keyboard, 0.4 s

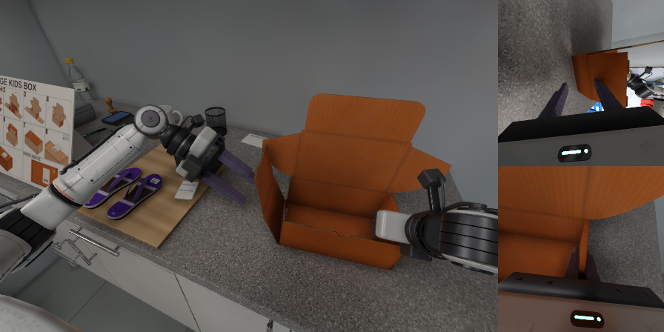R 313 421 312, 17 75 64, 97 0 -25, 9. L 2 355 358, 79 58 -20, 56 -81 -14, 66. Base. Head 25 38. Camera 444, 0 62 79, 100 0 0

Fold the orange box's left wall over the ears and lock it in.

R> x9 L> d54 r3 s14 i1 j1
